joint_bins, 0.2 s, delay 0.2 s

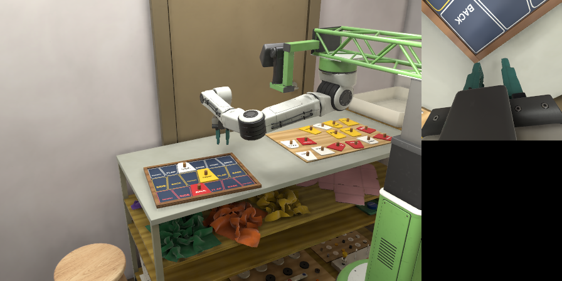R joints -92 79 85 96 -79 -96 -149, 680 325 78, 0 0 -100, 55 83 0, 33. Torso joints 366. Base. Camera -736 1030 762, 84 -38 -39, -42 -91 -3

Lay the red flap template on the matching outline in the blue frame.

136 126 130 148 129 126 131 90 128 128 128 128
